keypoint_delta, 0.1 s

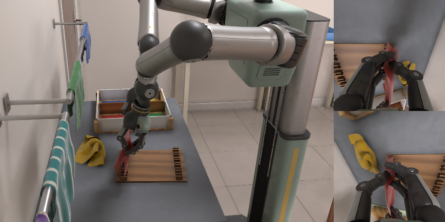R -120 656 1233, -26 97 -2, 96 26 5, 0, tips 0 -7 143, 23 -2 144, 0 11 148, -23 -2 144. L -112 662 1046, -26 97 -1, -97 -26 -4, 0, tips 0 8 143, 23 4 144, 0 -9 148, -23 3 144. Base. Camera 800, 1 44 90, 100 -3 0

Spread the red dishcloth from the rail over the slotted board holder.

R506511500495498501504501501t500509496i500499499m500487495r500499499 L508509501t500490496i500500500m500512495r500501499 B500500500
